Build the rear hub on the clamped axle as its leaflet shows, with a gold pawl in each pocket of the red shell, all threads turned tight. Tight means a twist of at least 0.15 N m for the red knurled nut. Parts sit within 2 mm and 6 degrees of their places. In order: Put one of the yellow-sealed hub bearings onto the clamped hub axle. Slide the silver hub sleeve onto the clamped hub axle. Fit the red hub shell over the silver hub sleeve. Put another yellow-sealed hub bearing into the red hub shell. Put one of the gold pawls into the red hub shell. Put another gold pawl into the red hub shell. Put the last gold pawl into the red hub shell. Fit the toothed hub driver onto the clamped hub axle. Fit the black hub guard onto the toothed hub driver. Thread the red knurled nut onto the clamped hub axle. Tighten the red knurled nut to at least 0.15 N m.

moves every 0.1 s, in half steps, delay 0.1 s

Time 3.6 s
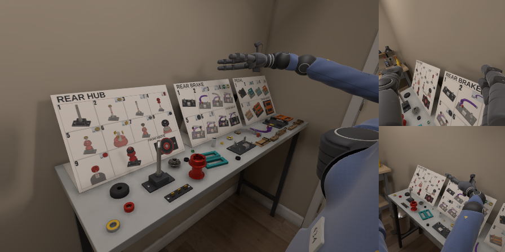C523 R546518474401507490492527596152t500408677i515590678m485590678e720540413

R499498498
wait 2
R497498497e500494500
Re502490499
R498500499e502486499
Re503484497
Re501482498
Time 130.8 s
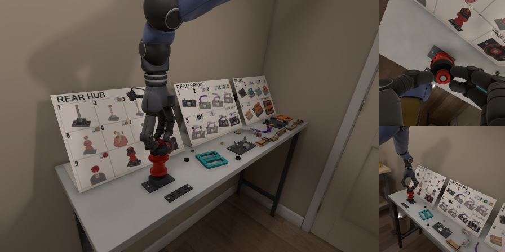C523 R485575379503600502519497598028t500474659i515524660m485524660e580433387

R503496497500430500500t500504500i500495500m500495500e500510508
R501496496500470500500t500503501e502518514
Rt500498500i500496500m500495500e501524516
R501498498500504500500t500502498i500498499m500497498e500526521
R501498498500536500500t500508495i500494497m500492496e501542531
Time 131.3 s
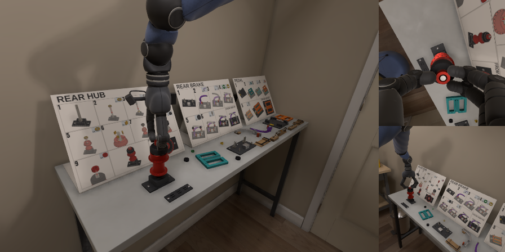C523 R485575379502600503469497595019t500478659i515519660m485520661e581434390

R499498498500576500500t500514493i500491495m500489494
R499498498500598500500t500510495i500492496m500490495
R499498498500604500500t500513494i500490495m500488494
R499498498500606500500t500512495i500491496m500488495
R501498498499606498500t500511495m500489495e497538520
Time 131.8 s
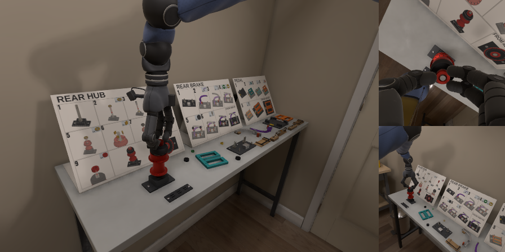C523 R485575379503600502531497595017t500479657i515518659m485519660e582444397

R501498498499604498500t500510495i500492496
R502500499500604500500t500509496m500490495
R502500499502604499500t500508496i500493496e505538524
R504500499502604499500i500493497m500491496
R501500498500604500500t500507497
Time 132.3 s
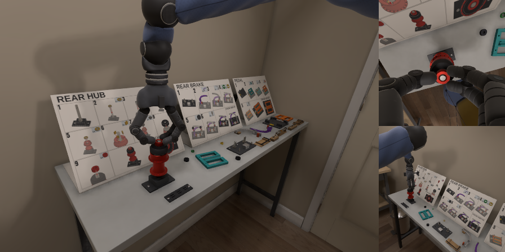C523 R485575380503600499596497529017t500480658i515518660m485519660e584453403

R503500497500602500500e508536521
R503500497499600498500
R503500497499598498500e506528515
R503500497500598500500i500494497m500492496
R503500497500600500500
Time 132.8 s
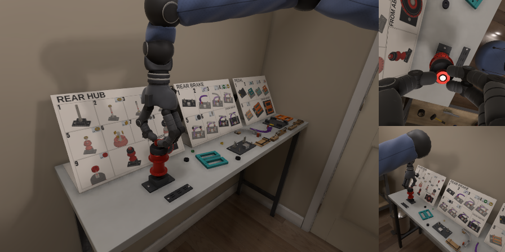C523 R485575380501600497581497441017t500480658i515518660m485519661e587460408

R503500497500600500500t500507497e506530515
R503500497499598498500
R503500497499598498500
R503500497500600500500e503524510
R501500498500600500500
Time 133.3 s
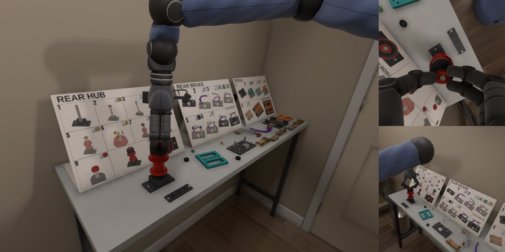C523 R486575380498600497504497400017t500480658i515518660m485519661e590467412

R501500496500600500500
R501500496500598500500e495522504
R501500498499598498500
R501500498499598498500
R501500498502596499500e492514500
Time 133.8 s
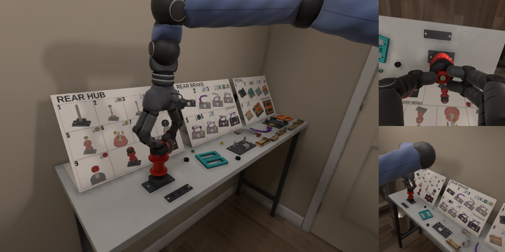C523 R486575380497600500424497435017t500480658i515518660m485519661e590471413

R501500498502594499500
R501500498500592500500e489488491
R499500498500592500500e489488491
R499500498500592500500
R499500498500594500500e487516498
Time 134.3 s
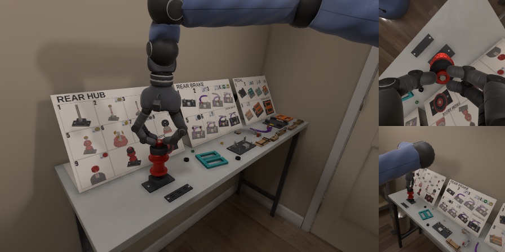C523 R486575379498600503401497515017t500480658i515518660m485519660e588471412

R501500498500596500500
R502500499500570500500
R502500499500532500500
hold
hold
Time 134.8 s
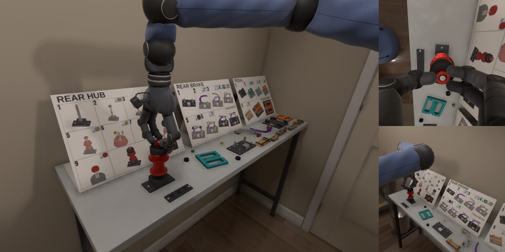C523 R485575379500600504431497573017t500479658i515518660m485519660e586474412

Rt500506498e499490496
R502500499500498500500t500503499i500497498m500497498
R502500499500496500500t500499500i500501500m500501500e499490496
R502500499500488500500t500498500i500502500m500502500
R504500499500456500500t500497500i500504500m500504500
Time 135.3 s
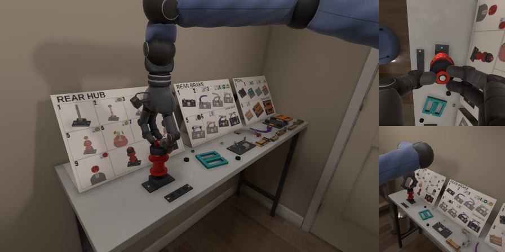C523 R485575379500600503431497572017t500479658i515518659m485519660e586471411

R504500499500422500500t500496500i500505500m500505500e504492501
R502498499500404500500t500496500
R501494498501400502500t500498500i500504500m500503500
R501496498501400502500e508488500
R502496499500402500500
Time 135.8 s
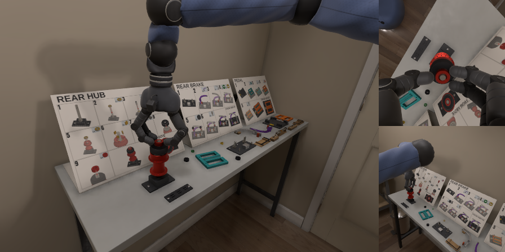C523 R486576379498600503401498515027t500474658i515523660m485524660e588468412

R501496498500402500500
R501496498500402500500t500500501e504488499
R502498499500402500500
R499496498501402502500e500482494
R499496498501400502500
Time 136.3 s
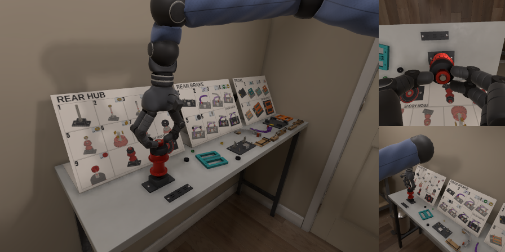C523 R486576380497600500427498432029t500474659i515525660m485525660e590464411

R499496498500400500500
R499496498500402500500e493484490
R499496498500402500500
R501496498500402500500e489478484
R499498498501402502500
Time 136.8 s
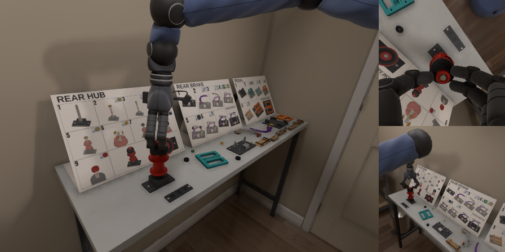C523 R485575380498600497508497400029t500474659i515525660m485525660e589458408

R499496496501402502500e486476481
R501496496500400500500
R501496496500400500500
R499496496501398502500e482474476
R499498496501398502500
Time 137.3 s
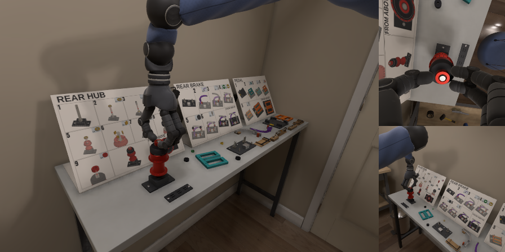C523 R485576380501600497583497445029t500474659i515525660m485525660e586451403

R499496496500398500500
R501496496500398500500e479472471
R501496496501396502500
R501496496501396502500
R503498495500394500500e485470469
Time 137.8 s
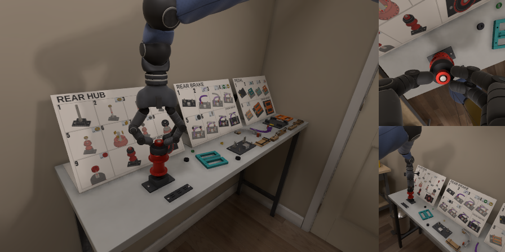C523 R485576380503600499594497535029t500474659i515525660m485525660e582442396

R503496495500394500500
R503496495501396502500
R501496496501400502500t500501500m500499500
R503496497500402500500t500502499i500499500m500499499e495490489
R503496497500402500500t500506497i500496499m500495498e498502501
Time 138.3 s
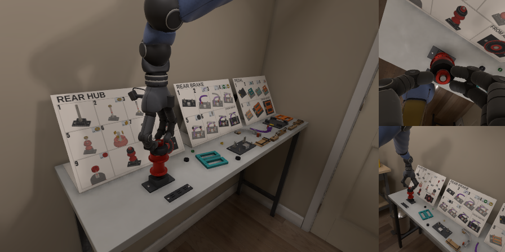C523 R485576379503600502526497596029t500474659i515525660m485525660e580433388

R501498498501416502500t500505500i500496501m500495500e502508508
R501498498501452502500i500496501e502514512
R501496498500484500500t500497501i500496501m500496501e500520515
Rt500498500i500499500m500499500e499524517
R501498498500518500500t500505497i500495497m500495497e500538527
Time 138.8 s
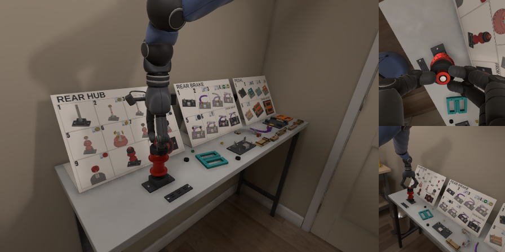C523 R485575379501600503469497595020t500478659i515520660m485521660e581434389

R501498498500556500500t500511494i500492495m500492495
R501498498500588500500t500508496i500494497m500494497
R499496498500602500500t500508496i500495497m500493496
R499496498499604498500t500509496i500493497m500491496
R501498498499604498500t500510495i500492496m500490495
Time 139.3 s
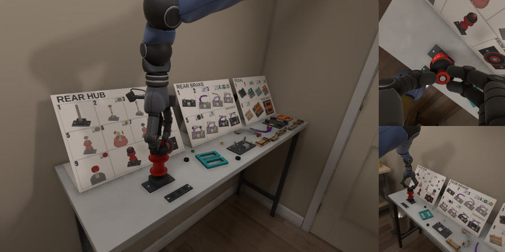C523 R485576379503600502523497597017t500479657i515518659m485519659e582443396

R501498498502604499500
R501498498502604499500t500512495i500490496m500488495e502536520
R502498499500604500500t500511495i500491496m500489495
R502498499500604500500
R502498499500604500500t500510495m500490495e506536521
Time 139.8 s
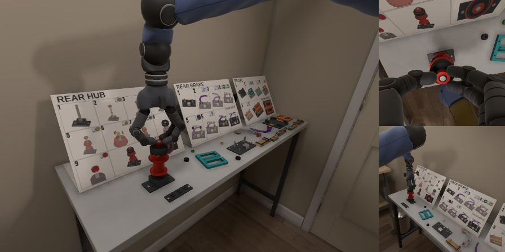C523 R485576380503600499593497538017t500480658i515518659m485519660e584452402

R503498497500602500500t500509496i500492496m500490496
R503498497500600500500i500493496m500491496
R501498498499600498500t500508496e507532517
R501498498499600498500i500493497
R503498497500600500500t500507497
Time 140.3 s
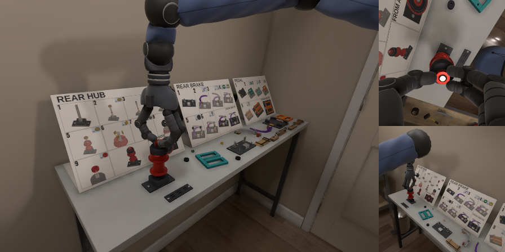C523 R485576380501600497586497448017t500479658i515518660m485519660e587460408

R503498497500598500500i500494497m500492496e506528515
R503500497500598500500
R501500498499600498500
R501500498499600498500e500526508
R501500498500598500500
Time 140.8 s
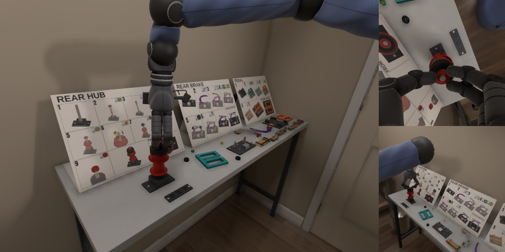C523 R486576380498600497512497401017t500479658i515518660m485519660e590467412

R501500498502598499500
R501500498500600500500e497520505
R501500498499600498500
R501500498499600498500
R501500498500598500500e490520501
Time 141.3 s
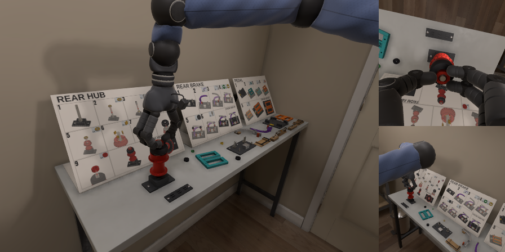C523 R486576380496600500430497429017t500480658i515518660m485519660e590471413

R501500498502594499500
R501500498500592500500e489494493
R499500498500592500500e488484489
R501500498500590500500
R501500498499592498500e486510496
